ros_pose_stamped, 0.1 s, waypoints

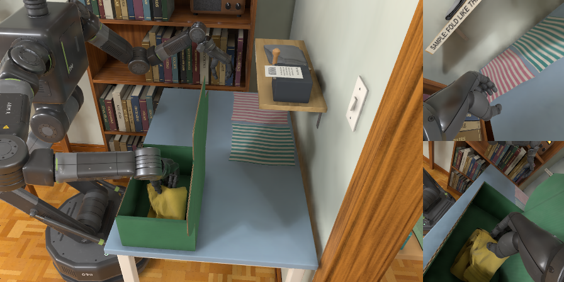R 394 -355 871, 0 2 -100, 18 98 2, 4, tips 14 32 125, 19 52 126, 3 51 126, -13 48 122, -28 49 109. L 593 293 904, 0 0 -100, -100 6 0, 30, tips 15 -25 124, 21 -69 125, 4 -70 126, -13 -70 122, -27 -72 109. Base. Camera 538 -1077 1623, 1 78 -62, 100 0 1
right_pose: {position: {x: 0.3941, y: -0.3551, z: 0.8710}, orientation: {x: -0.093, y: -0.996, z: -0.012, w: 0.000}}
right_gripper: {position: 0.0043}
right_thumb: {thumb_x: 0.0140, thumb_y: 0.0323, thumb_z: 0.1245}
right_index: {index_x: 0.0192, index_y: 0.0522, index_z: 0.1260}
right_middle: {middle_x: 0.0035, middle_y: 0.0511, middle_z: 0.1258}
right_ring: {ring_x: -0.0126, ring_y: 0.0479, ring_z: 0.1221}
right_little: {little_x: -0.0279, little_y: 0.0490, little_z: 0.1094}
left_pose: {position: {x: 0.5929, y: 0.2926, z: 0.9039}, orientation: {x: -0.684, y: 0.730, z: 0.001, w: 0.001}}
left_gripper: {position: 0.0299}
left_thumb: {thumb_x: 0.0149, thumb_y: -0.0246, thumb_z: 0.1240}
left_index: {index_x: 0.0213, index_y: -0.0693, index_z: 0.1255}
left_middle: {middle_x: 0.0043, middle_y: -0.0697, middle_z: 0.1256}
left_ring: {ring_x: -0.0126, ring_y: -0.0700, ring_z: 0.1217}
left_little: {little_x: -0.0273, little_y: -0.0715, little_z: 0.1095}
base: {forward: 0.0000, left: 0.0000, turn_left: 0.000}

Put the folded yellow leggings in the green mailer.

right_pose: {position: {x: 0.3952, y: -0.3334, z: 0.8539}, orientation: {x: -0.093, y: -0.996, z: 0.001, w: -0.001}}
right_gripper: {position: 0.0000}
right_thumb: {thumb_x: 0.0173, thumb_y: 0.0545, thumb_z: 0.1167}
right_index: {index_x: 0.0194, index_y: 0.0373, index_z: 0.1200}
right_middle: {middle_x: 0.0047, middle_y: 0.0450, middle_z: 0.1223}
right_ring: {ring_x: -0.0125, ring_y: 0.0474, ring_z: 0.1219}
left_pose: {position: {x: 0.5929, y: 0.2932, z: 0.9037}, orientation: {x: -0.684, y: 0.730, z: 0.001, w: 0.003}}
left_gripper: {position: 0.0300}
left_thumb: {thumb_x: 0.0150, thumb_y: -0.0244, thumb_z: 0.1240}
left_little: {little_x: -0.0273, little_y: -0.0717, little_z: 0.1095}
base: {forward: -0.0008, left: 0.0000, turn_left: 0.000}
